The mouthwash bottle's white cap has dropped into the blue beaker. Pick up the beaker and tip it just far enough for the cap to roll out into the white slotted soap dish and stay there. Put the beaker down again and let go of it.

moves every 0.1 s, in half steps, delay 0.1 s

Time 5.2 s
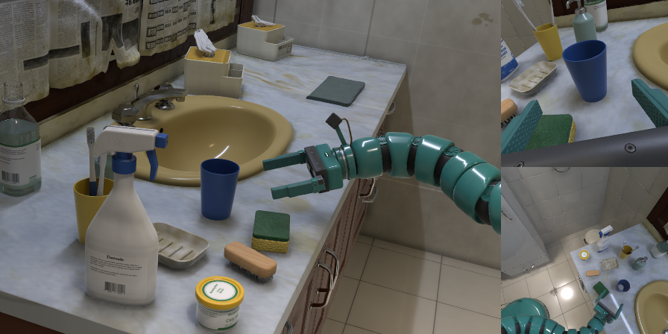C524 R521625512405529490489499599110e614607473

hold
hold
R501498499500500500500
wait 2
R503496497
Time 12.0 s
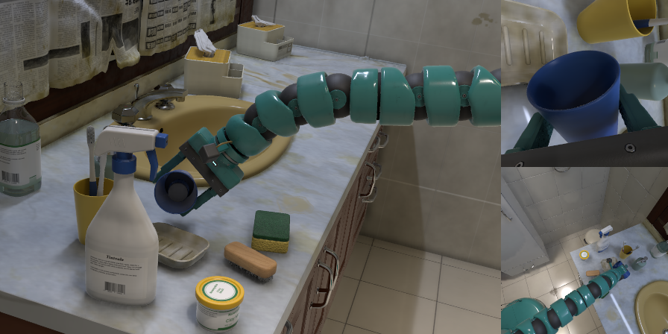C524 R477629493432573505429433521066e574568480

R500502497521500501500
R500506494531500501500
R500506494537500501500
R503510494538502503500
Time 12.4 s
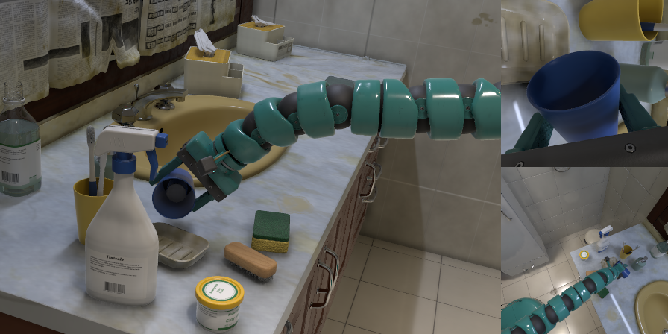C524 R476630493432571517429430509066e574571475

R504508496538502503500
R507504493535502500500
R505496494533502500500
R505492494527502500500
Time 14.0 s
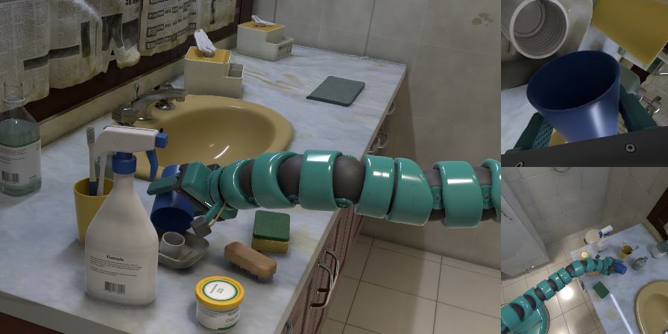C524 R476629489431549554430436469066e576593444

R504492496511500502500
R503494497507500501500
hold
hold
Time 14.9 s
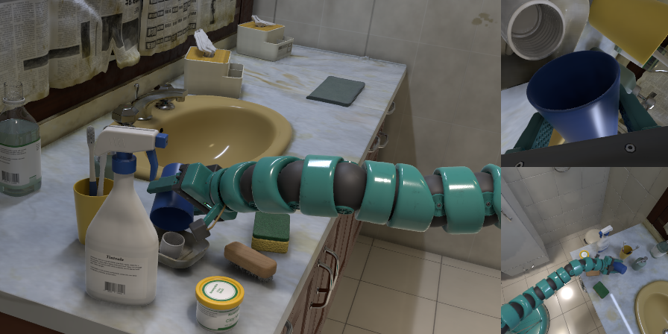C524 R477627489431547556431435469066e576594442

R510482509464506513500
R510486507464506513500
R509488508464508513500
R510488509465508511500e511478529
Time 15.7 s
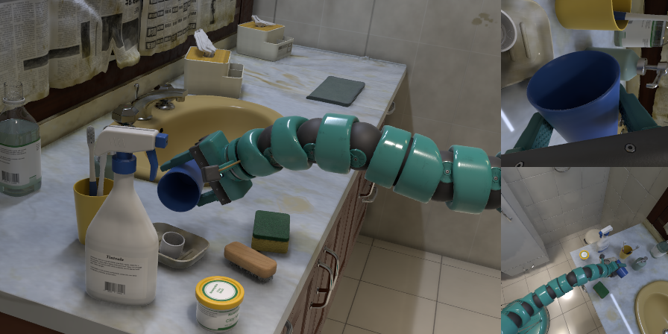C524 R480622492427558536444419515066e581588451

R515490514464508513500
R515492514464508513500
R513494512464506513500
R513496515464506513500
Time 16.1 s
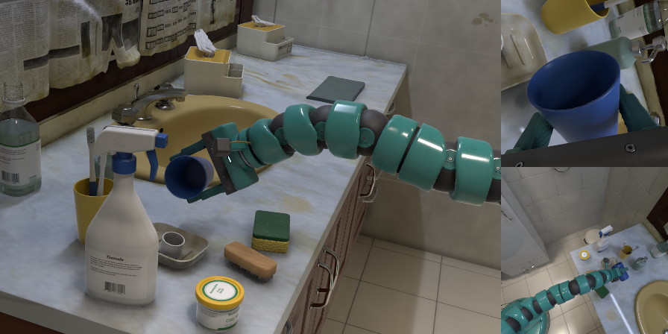C524 R482621496423558525453421540066e584586457

R513496515464508513500
R515494514462508512500
R515496514464506513500
R515496516464506513500
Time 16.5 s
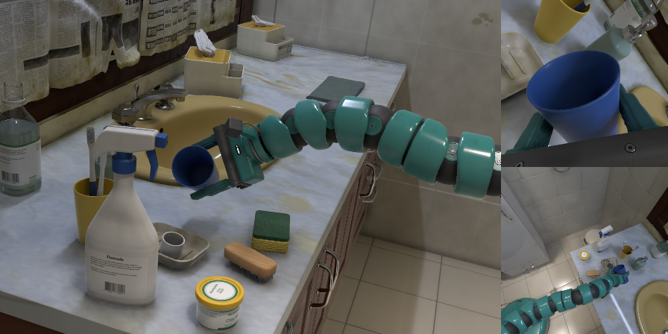C524 R485621499419556514463431562066e587586464

R514498518465508511500
R513500515465508511500
R513502515464508513500
R513502515464506513500
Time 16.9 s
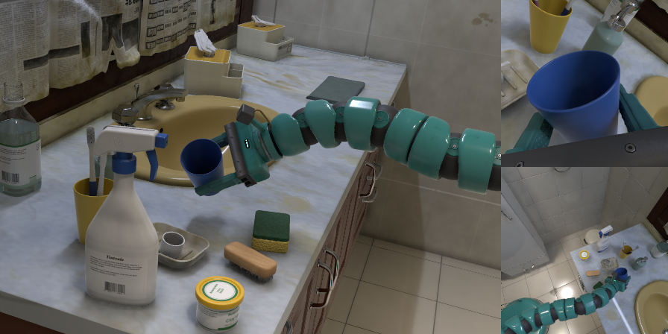C524 R487621502414551504473447580066e591588471

R513502515464506513500e525504550
R513502515464508513500e525504547
R513506512464508513500
R513506515464508513500
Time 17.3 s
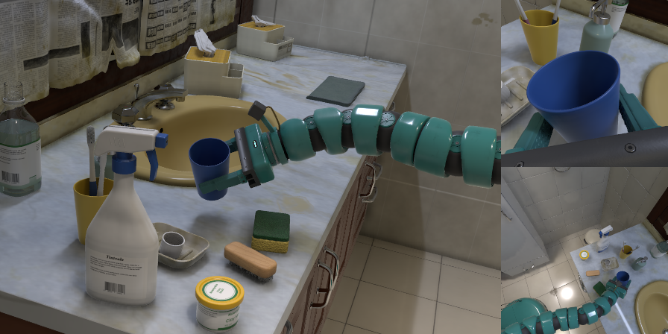C524 R489622505410543496481469593066e596589480

R513512512464506513500
R513518512467506513500
R513528512472506510500
R512536511480504507500
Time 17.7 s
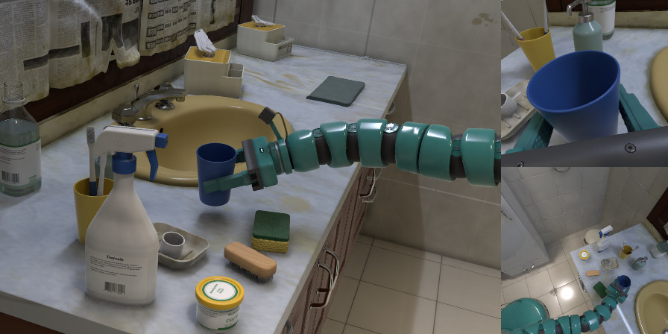C524 R491625509406533491488492599066e600594487

R509530508
R504518504
R504510501
R503504497
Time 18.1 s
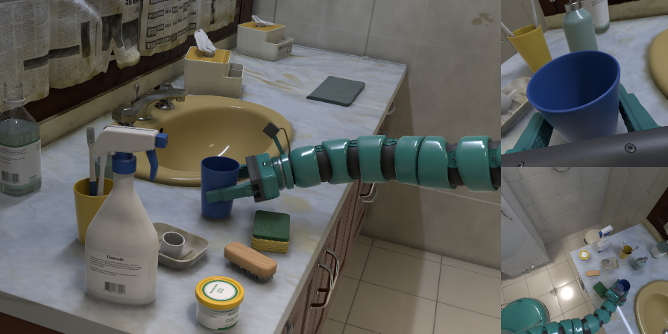C524 R493632511405529490490501600066e601598490

hold
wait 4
R503500497
hold
hold
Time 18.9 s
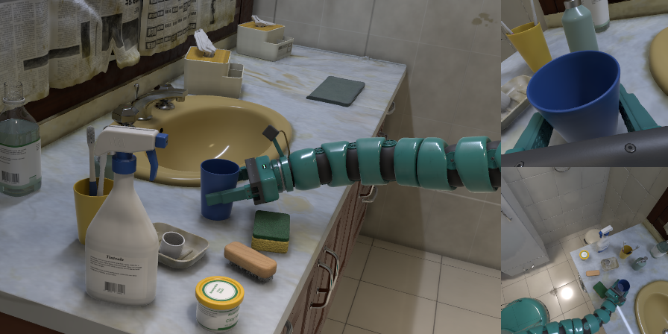C524 R493633511405529490490501600066e601599490

R503500497500500500519
hold
hold
hold
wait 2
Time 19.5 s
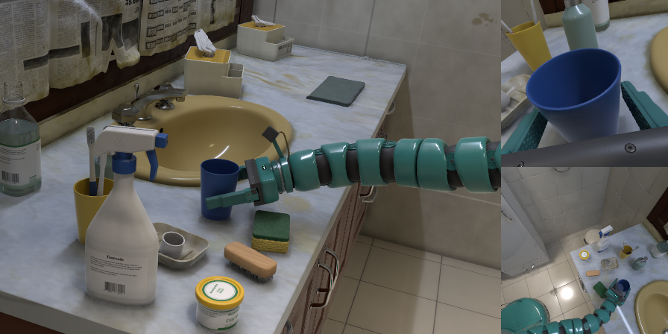C524 R493634511405529490490501600085e601599490

R507494498500500500524
R527488500
R547482502
R560472503
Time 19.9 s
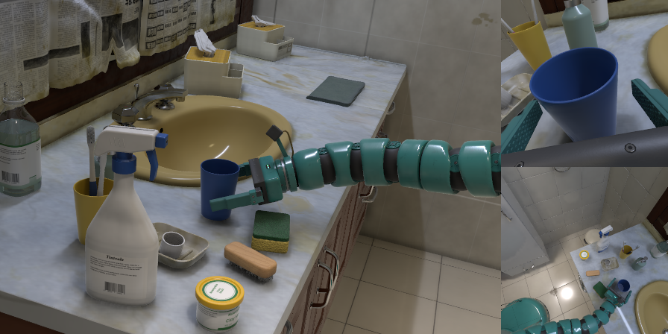C524 R496632511405530491490501600109e603600489

R565468506
R567466504
R571460505e518492460
R575452507e514482464
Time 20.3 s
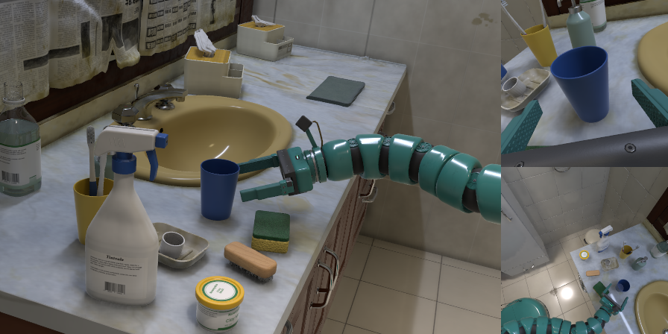C524 R510626512405530491491501600109e608604478

R565450506e510482474
R550458502e509488487
R528468502e504488496
hold
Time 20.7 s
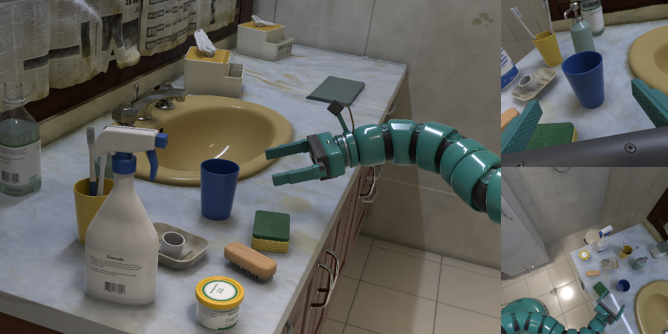C524 R522618514405530491491501600109e611601471

R501494499
hold
hold
hold
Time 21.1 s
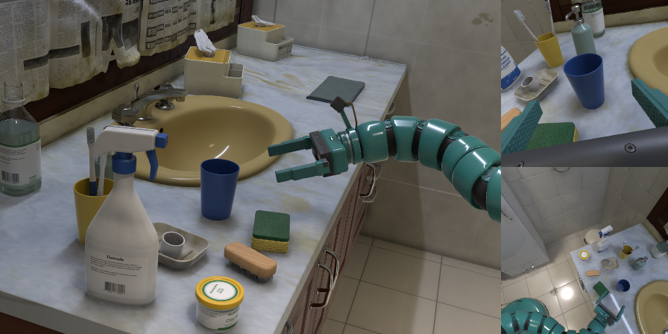C524 R523617514405529490490501600109e611600471

hold
hold
hold
hold
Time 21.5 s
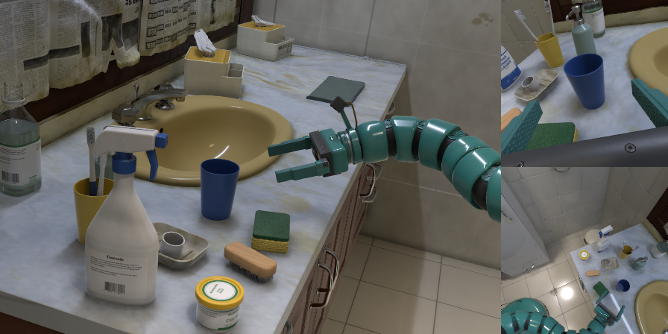C524 R523617514405529490490501600109e611600471

hold
hold
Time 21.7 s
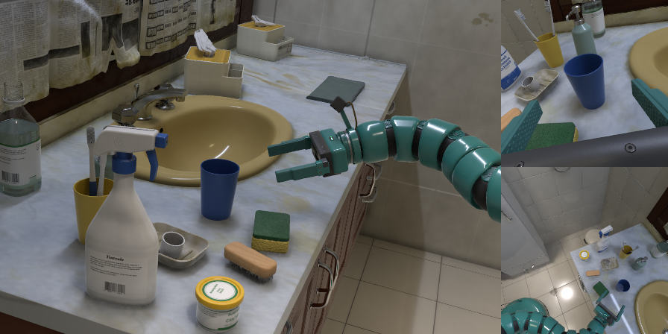C524 R523617514405529490490501600109e611600471

hold
hold
hold
hold
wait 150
done
